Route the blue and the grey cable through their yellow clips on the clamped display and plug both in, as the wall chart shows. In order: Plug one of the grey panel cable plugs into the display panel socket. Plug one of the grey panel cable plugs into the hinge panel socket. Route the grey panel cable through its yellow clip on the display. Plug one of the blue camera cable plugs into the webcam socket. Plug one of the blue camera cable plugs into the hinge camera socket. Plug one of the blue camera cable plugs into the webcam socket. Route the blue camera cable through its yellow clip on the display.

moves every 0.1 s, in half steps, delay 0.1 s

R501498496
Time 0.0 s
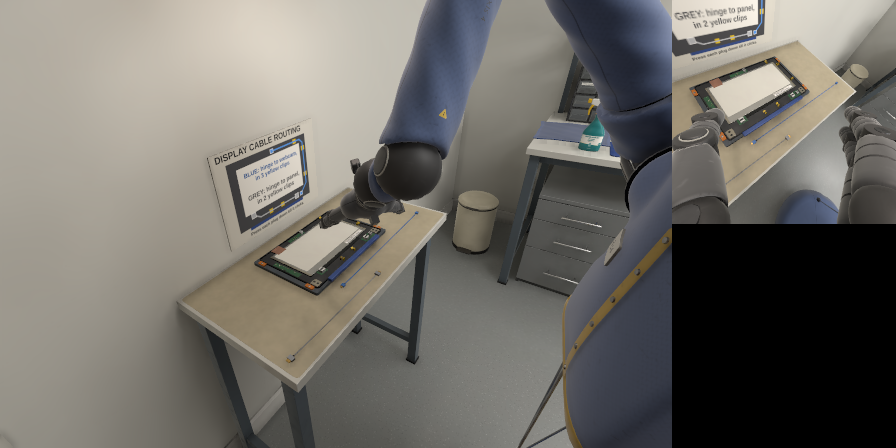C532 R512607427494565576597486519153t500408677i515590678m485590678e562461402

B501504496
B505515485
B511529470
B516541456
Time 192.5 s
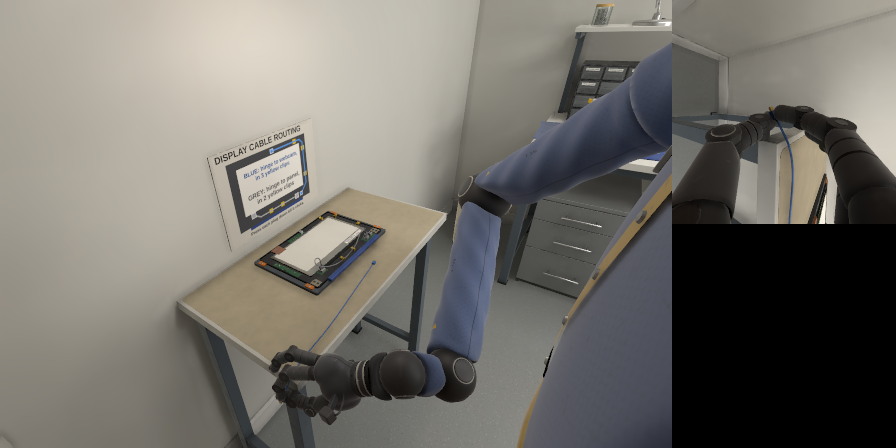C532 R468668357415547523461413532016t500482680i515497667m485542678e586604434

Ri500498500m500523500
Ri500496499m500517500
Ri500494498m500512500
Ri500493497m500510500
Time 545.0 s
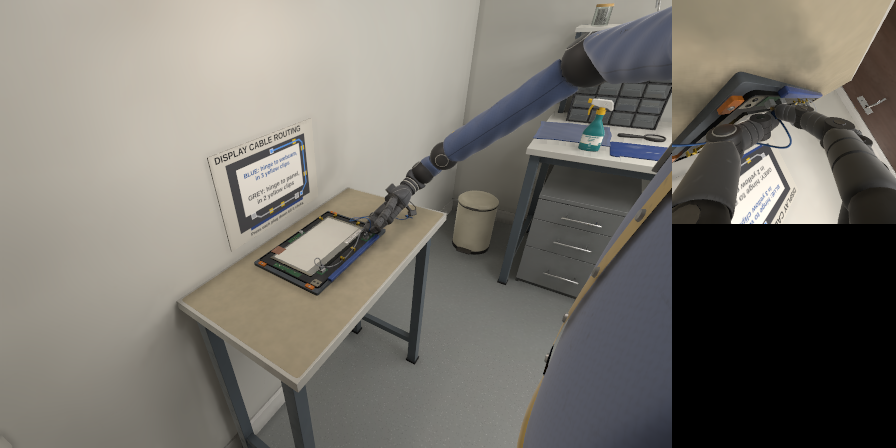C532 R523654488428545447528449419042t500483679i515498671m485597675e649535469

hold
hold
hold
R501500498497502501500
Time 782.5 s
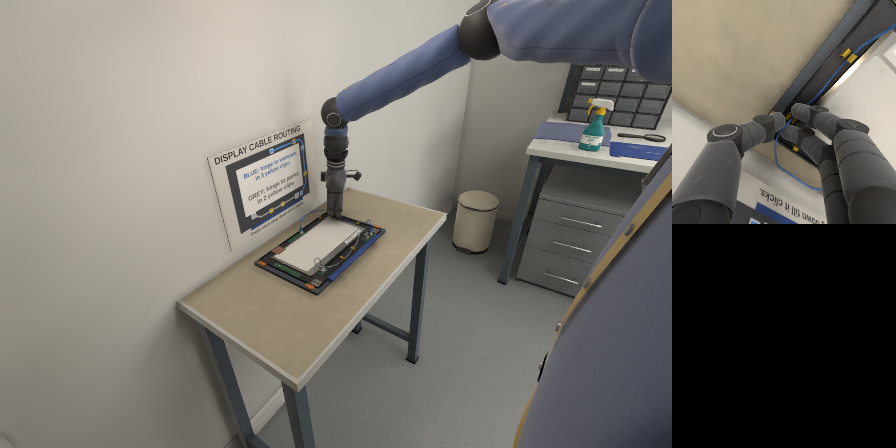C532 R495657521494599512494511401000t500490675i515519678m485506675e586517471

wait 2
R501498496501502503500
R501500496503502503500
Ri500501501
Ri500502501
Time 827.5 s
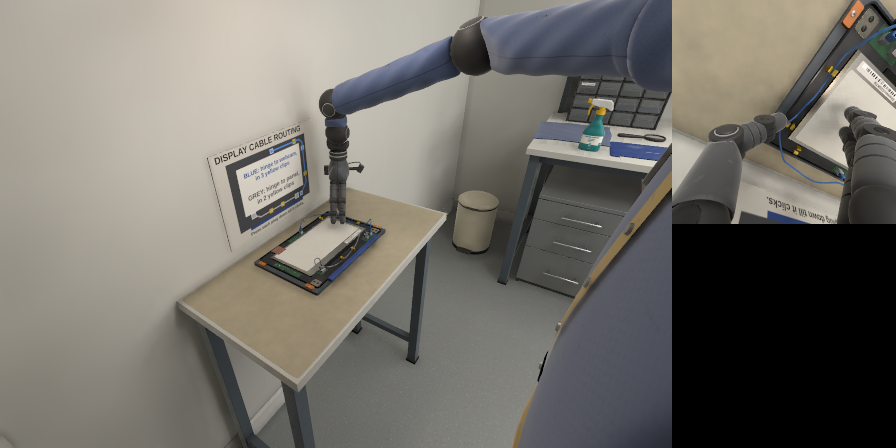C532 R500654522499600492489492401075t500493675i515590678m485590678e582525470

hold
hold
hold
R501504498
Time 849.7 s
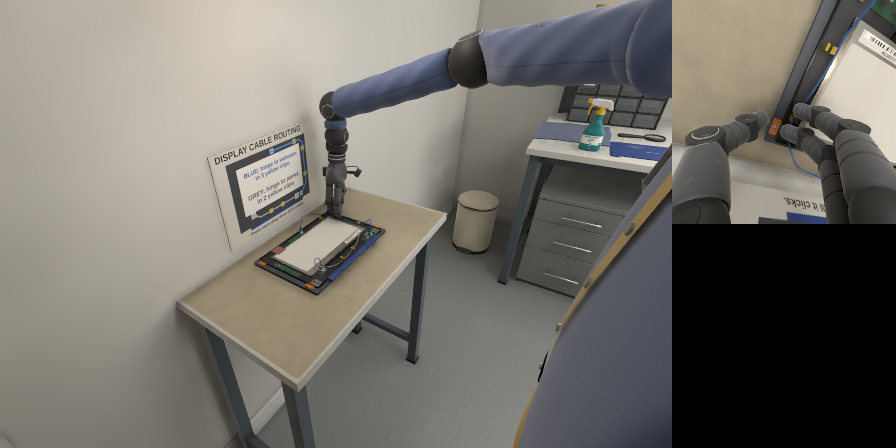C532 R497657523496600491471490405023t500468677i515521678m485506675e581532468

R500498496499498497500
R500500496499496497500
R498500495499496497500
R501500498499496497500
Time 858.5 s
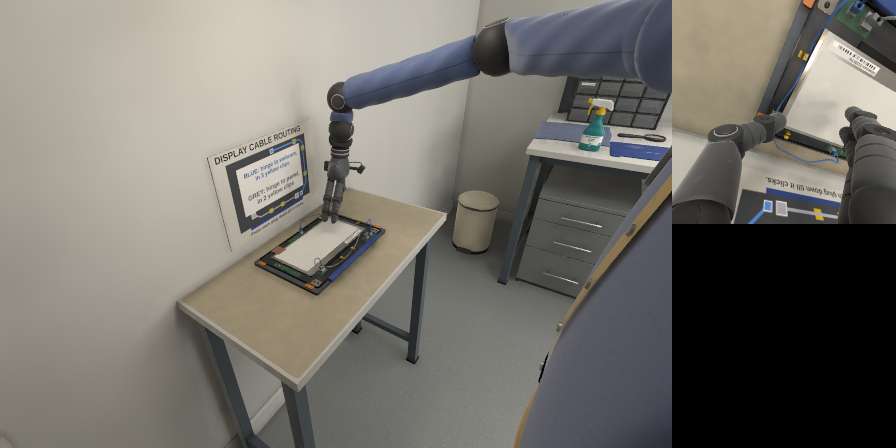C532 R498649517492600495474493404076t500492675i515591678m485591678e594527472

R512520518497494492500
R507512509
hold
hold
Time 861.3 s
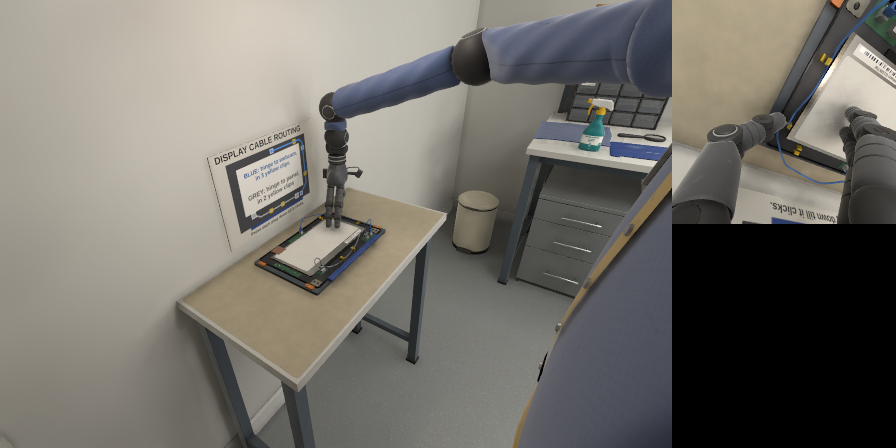C532 R498657520498600492478492403078t500490675i515591678m485591678e583531469

R495490492t500502500
R496490494t500498502
R496492494t500497503
hold
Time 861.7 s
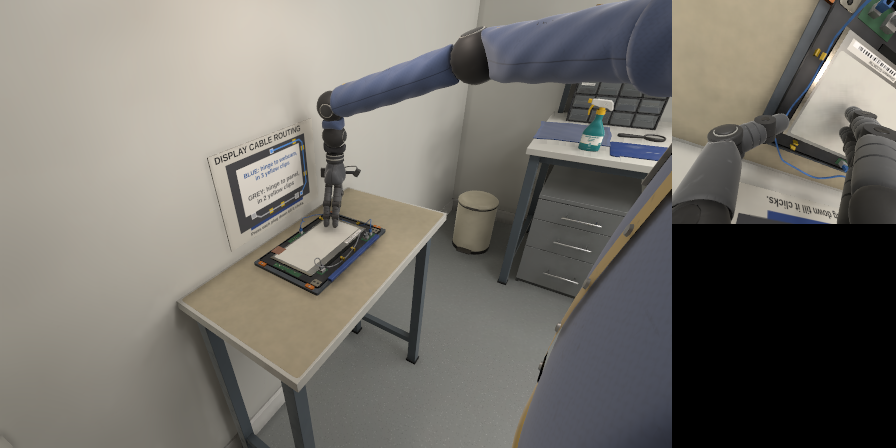C532 R496655519498600492479492403074t500494673i515591678m485591678e583530469

R500496496t500499501
hold
hold
R501484498
R501474498e490490498
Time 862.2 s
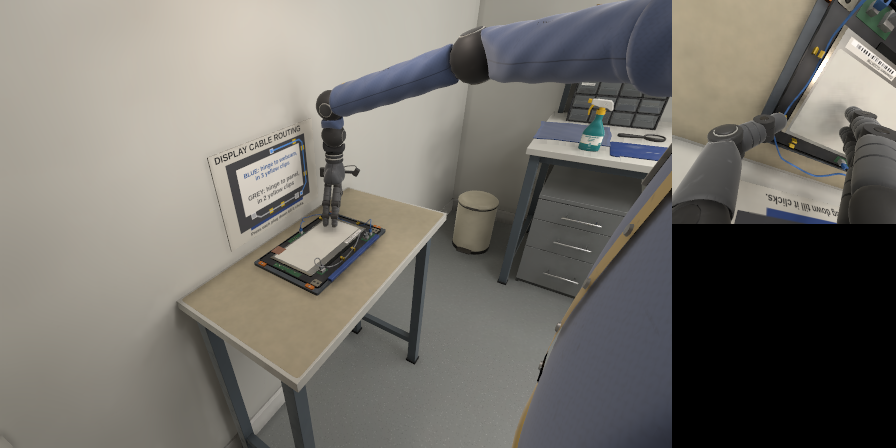C532 R496655519498600492479492403076t500492674i515591678m485591678e582530469

R501478496e487490499
R500488496501500498500
hold
hold
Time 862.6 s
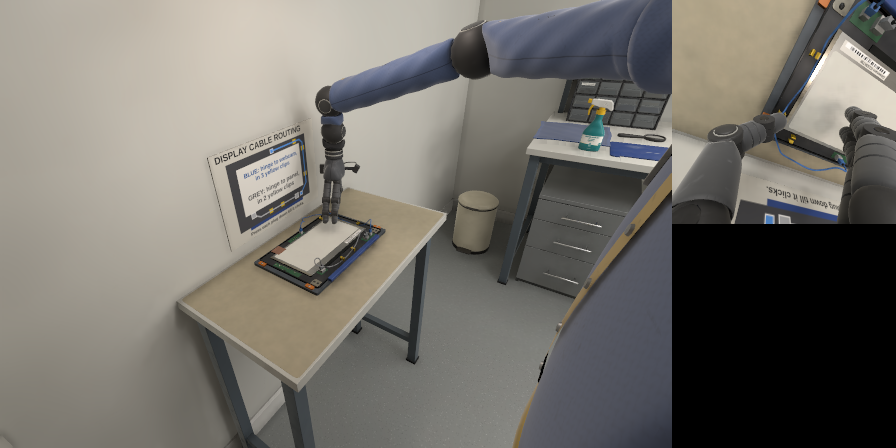C532 R496652519498600492479492403076t500492674i515591678m485591678e583527469

Ri500500498m500499499
Ri500493502m500492502
Ri500476507m500476507
R501496496i500476506m500476506
Ri500476505m500476505
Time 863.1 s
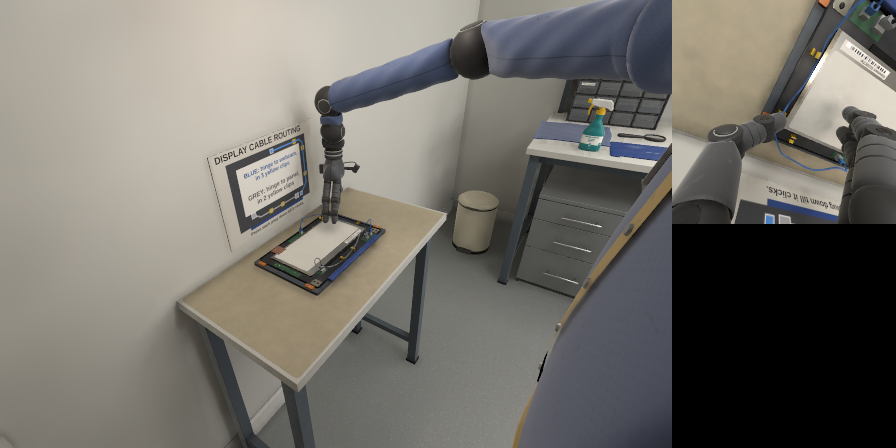C532 R496652519498600492478492403069t500492674i515584680m485583680e582527469

Ri500476503m500476503
Ri500476501m500479501
Ri500476500m500483500
Ri500476498m500489498
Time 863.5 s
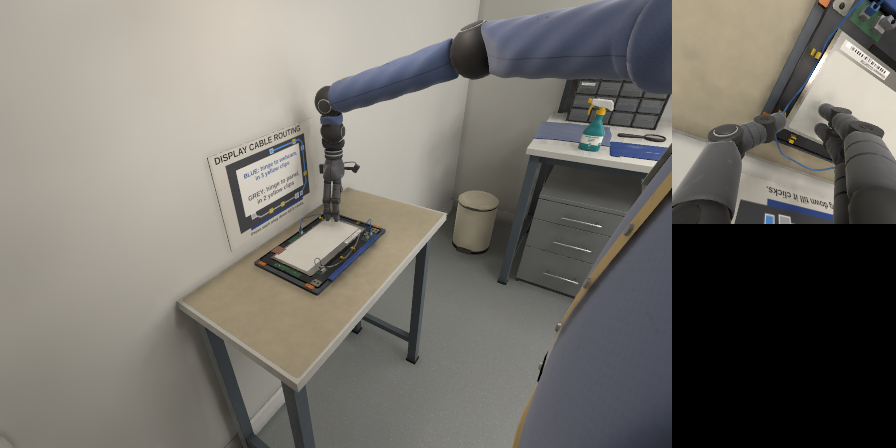C532 R496652519498600492478492403038t500492675i515553686m485552686e582527469

Ri500477497m500492498
Ri500480496m500493498
Ri500485495m500493497
R501496496499498502500i500490495m500493497
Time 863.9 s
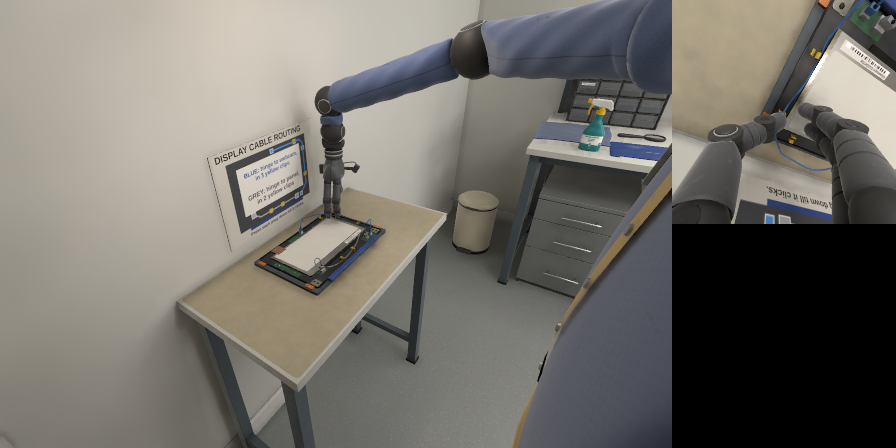C532 R496652519498600492478492403018t500492674i515525683m485540683e582527469

R503496497500490506500i500494497m500493497
R506496496500480511500m500494497
R506496496499474515500
R505496493499474515500m500497498
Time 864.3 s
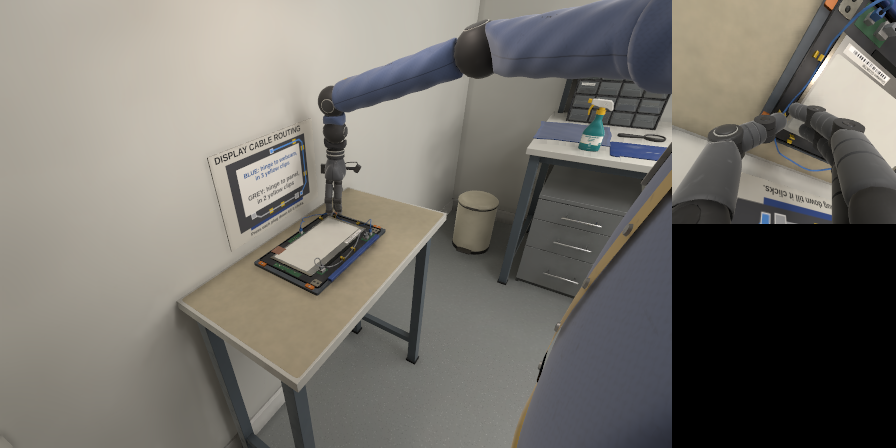C532 R496652519495600492486491401009t500492674i515515678m485531680e586527470

R504496495501484509500
R500496496500494504500
hold
hold
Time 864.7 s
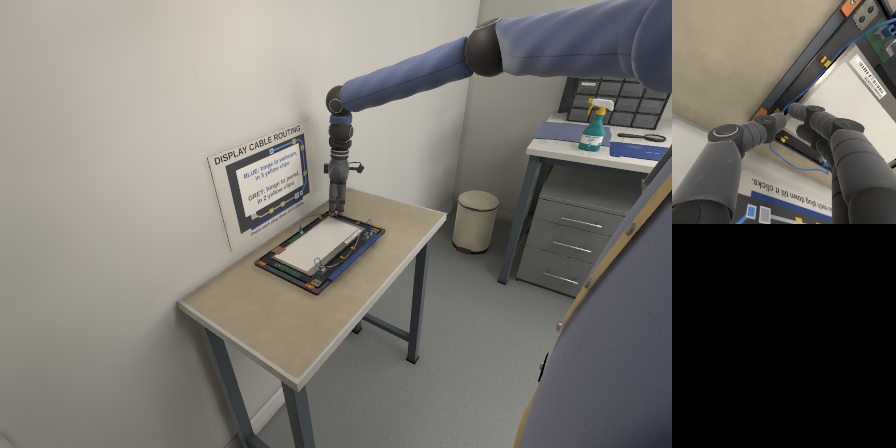C532 R496652518489599490499490400007t500492674i515515678m485528678e591527471

hold
hold
R503496497
hold
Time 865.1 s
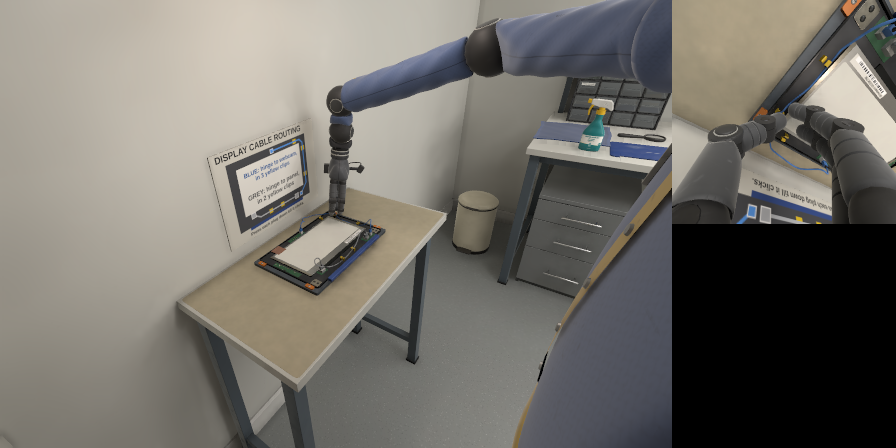C532 R496652518489599490499490401007t500492674i515515678m485528678e591527471

hold
R501496498
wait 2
R504498495508498507500
R507498492513494516500
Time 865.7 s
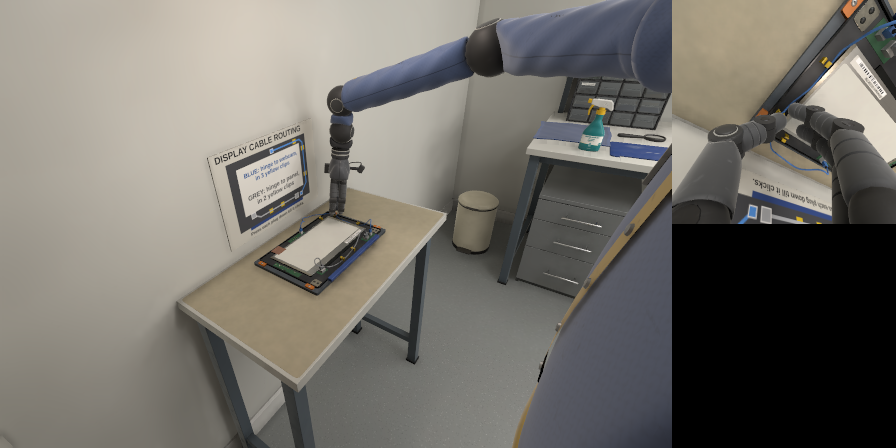C532 R497652519489599491499491400007t500492674i515515678m485528678e592527471

R511498489517494524500
R508496490517494524500
R507496492517494524500
R504498491515494523500
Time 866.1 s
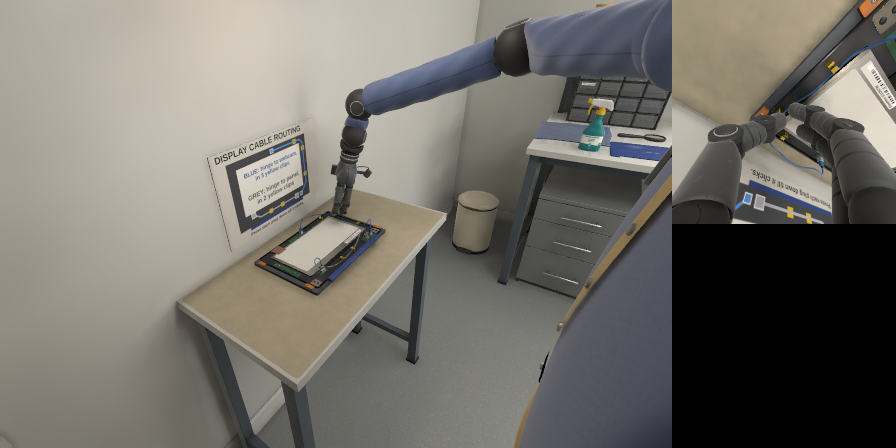C532 R498652518475597502504503400007t500492674i515515678m485528678e609527473

R504498491511496515500
hold
hold
R501498498499500502500
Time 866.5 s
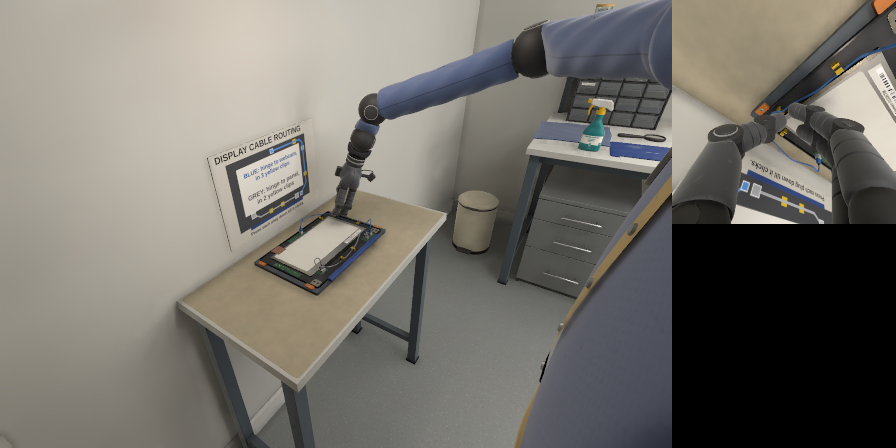C532 R498652517467594507506510401007t500492674i515515678m485528678e619529474

hold
Ri500504500
hold
hold
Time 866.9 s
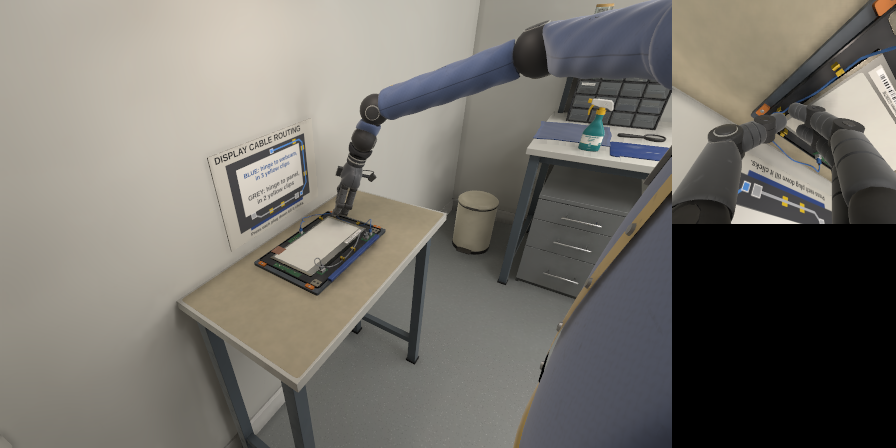C532 R499652517467594507506509401008t500492674i515517678m485528678e620529473

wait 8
R499496497
R497496497
hold
hold
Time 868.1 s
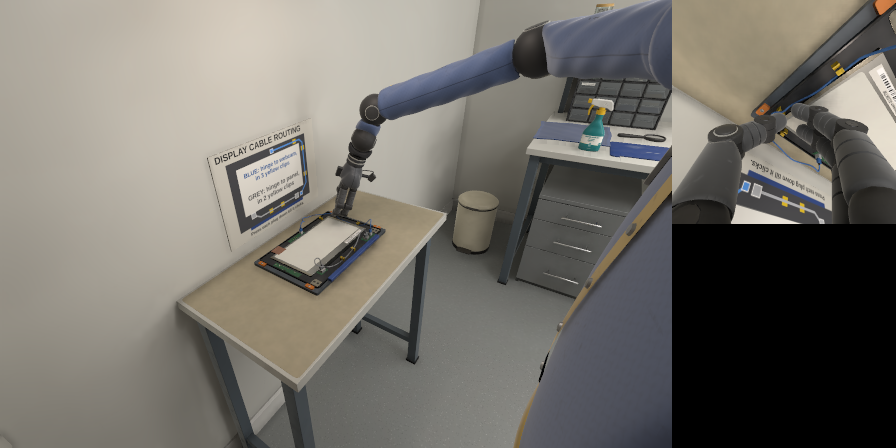C532 R498652517467594507506509401009t500492674i515519678m485528678e620529473

hold
R501496496504490501500
R502498494509480505500
R502498494512474507500
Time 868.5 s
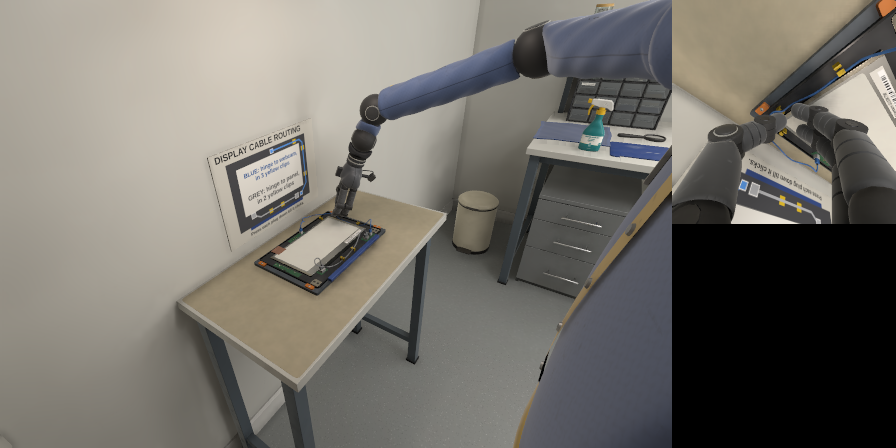C532 R498652517466594507510511401009t500492674i515519678m485528678e620529473

R502500494510474506500
R501498496510476506500
R501500496509480505500e509500499
R501502496507486505500
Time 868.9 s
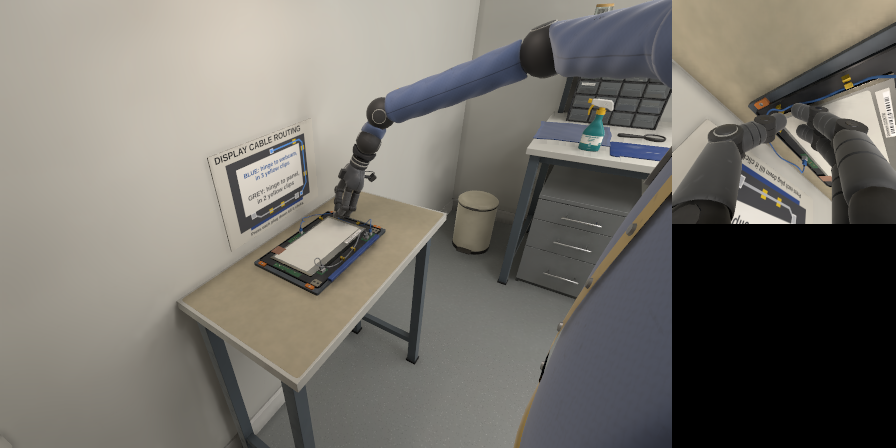C532 R499653517460591507527519406009t500492674i515519678m485528678e624529473

R500502496506490502500
R501502496504494501500
R499502497
hold
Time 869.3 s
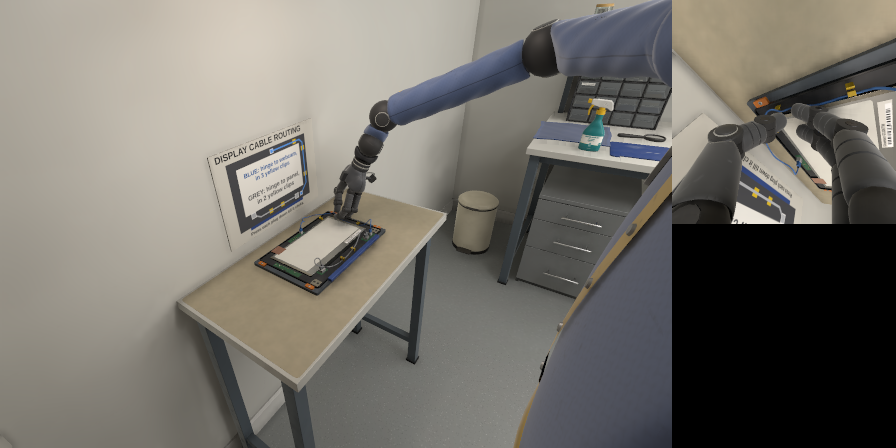C532 R499654517458591508533523408009t500492674i515519678m485528678e626529473

hold
hold
R501498496
hold
hold
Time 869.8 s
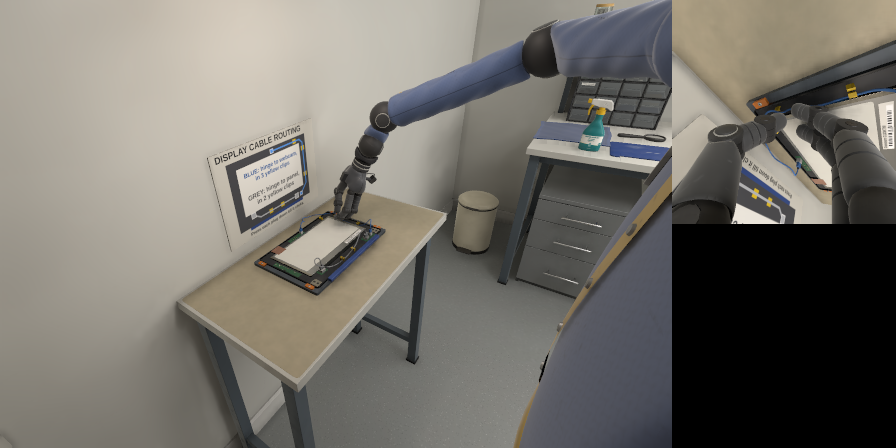C532 R499654517458591508533523408009t500492674i515519678m485528678e626529473

hold
R501498498
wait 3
R499498497
hold
hold
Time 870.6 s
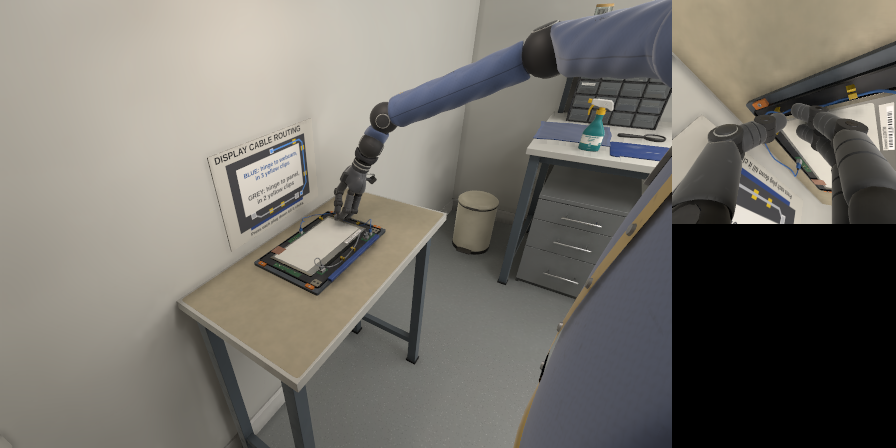C532 R499655517458591508533523408009t500492674i515519678m485528678e626529473

R501498496
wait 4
R499498497
hold
hold
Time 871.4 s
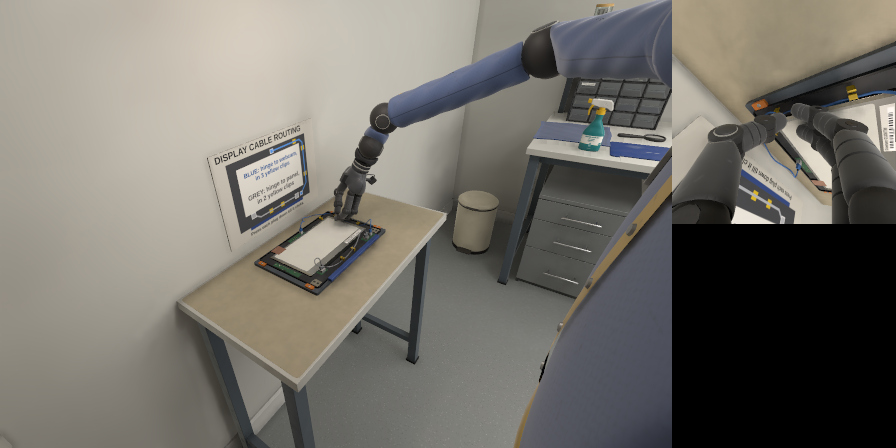C532 R498655517458591508533523408009t500492674i515518678m485528678e625530473

hold
hold
R501498498i500501500
hold
Ri500502501
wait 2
Ri500503502
R501500496
hold
Ri500504501
Ri500505501
Ri500506501
R499500497i500507501
R498500499500498500500
R496500500i500507502
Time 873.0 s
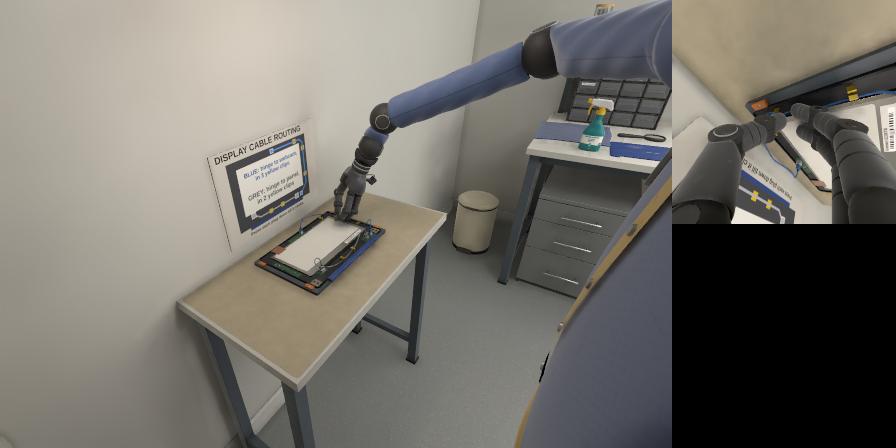C532 R498655517458591508533523408009t500492674i515518678m485528678e625530473

R495500502500498500500i500506503
R495500502i500504503
R493500502i500502503
R493502502500498500500i500498503
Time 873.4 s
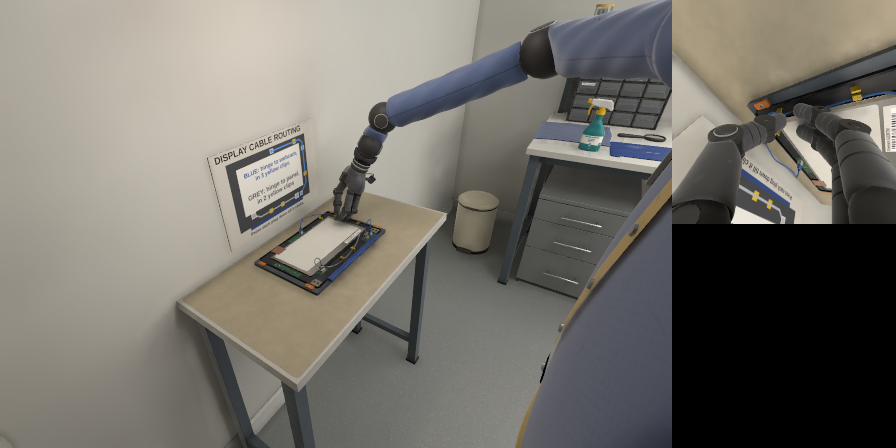C532 R498655518458591507534522409011t500492674i515522678m485528678e624530473

Ri500496502
Ri500496501
Ri500497499
Ri500501498
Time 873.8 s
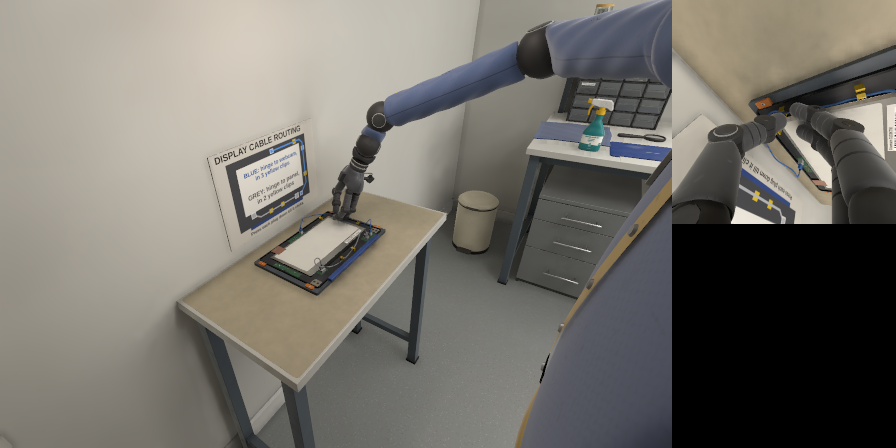C532 R497655518459591506535522409008t500492674i515516680m485528678e623530473

R498500499i500506498
R497498501i500510498
R496496500502498501500i500511499
R496496500i500511501
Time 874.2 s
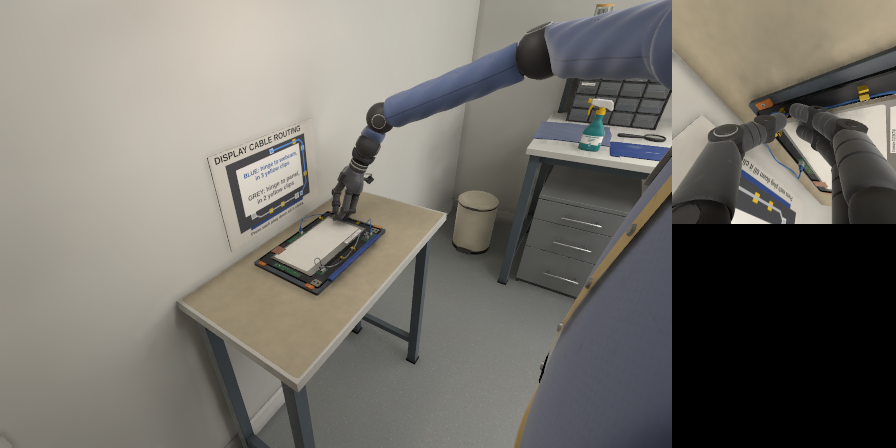C532 R497656518459591506535522409009t500492674i515518676m485528678e622530473

R495496502i500508503
R495498502500498500500i500499503
R495500502i500490502
Ri500490502
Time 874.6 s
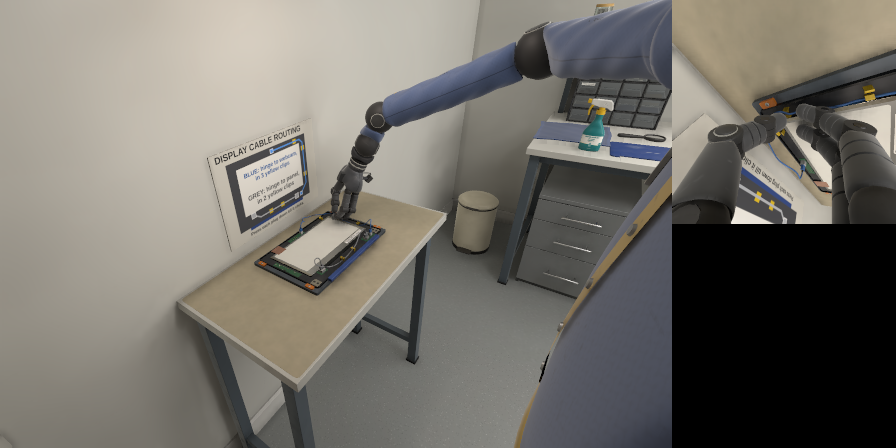C532 R496655519459591506536522409012t500492674i515525677m485528678e621530473

Ri500490501
R499498497i500493501
Ri500498501
Ri500505501
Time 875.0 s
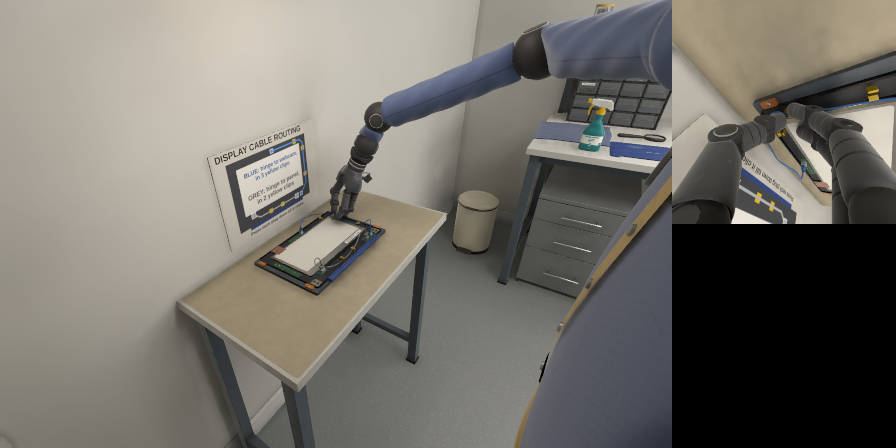C532 R495656520459591506536522409006t500492674i515512679m485528678e620530473

Ri500512500
R499492497498500499500i500510498
R501488498497502497500i500510498
R500488500495510496500i500508499
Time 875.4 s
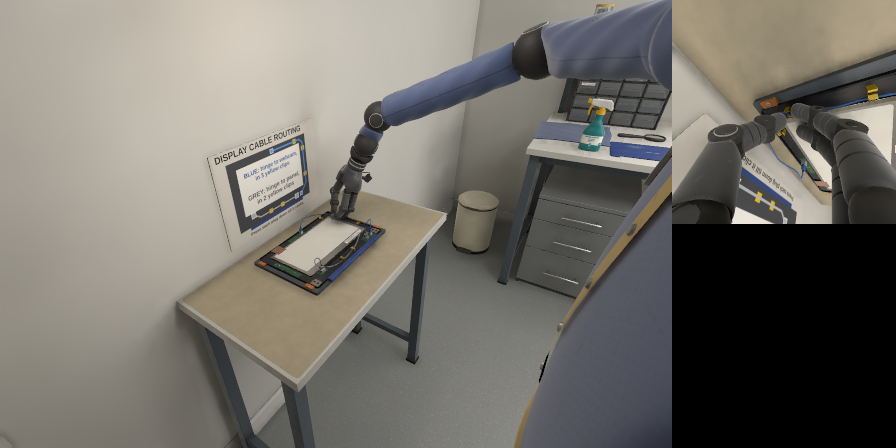C532 R495655520459591505536521409010t500492674i515521677m485528678e620529473

R500492500496514494500i500500501
Ri500497501
Ri500495501
R501496498500500500500
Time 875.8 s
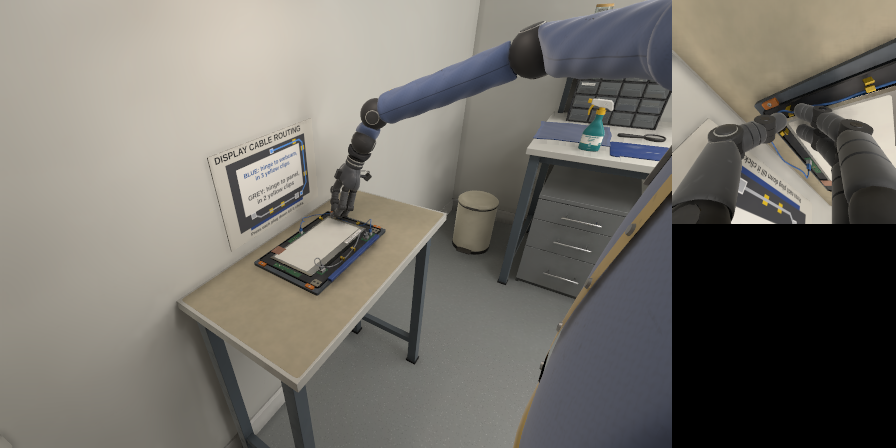C532 R496654520462592505531518407011t500492674i515522678m485528678e618529473

hold
R501496498498504499500i500499500
R500496500495514496500
R497496503494522493500
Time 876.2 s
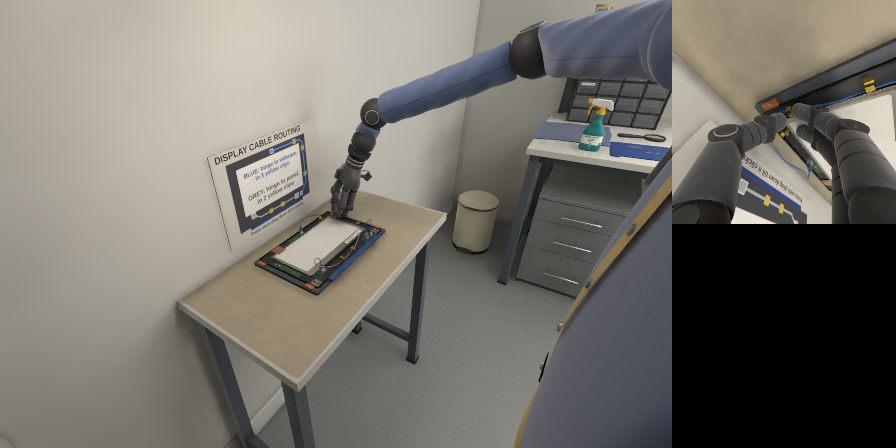C532 R496654521462593505529517406009t500492674i515519678m485528678e618529473

R496498505492526493500
R500500504492526493500
R503502503492526493500e468504499
R502500501493522495500
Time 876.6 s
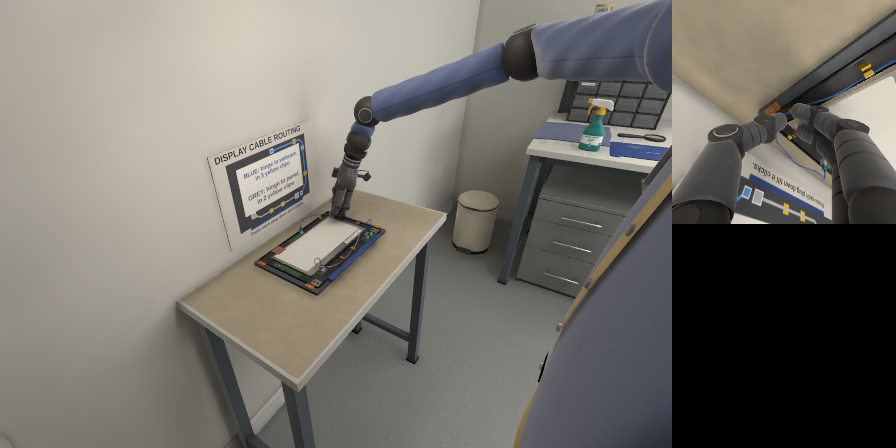C532 R496655522468595506512510401009t500492674i515519678m485528678e614530473

R500498500495512496500
R501496498498504499500
hold
hold
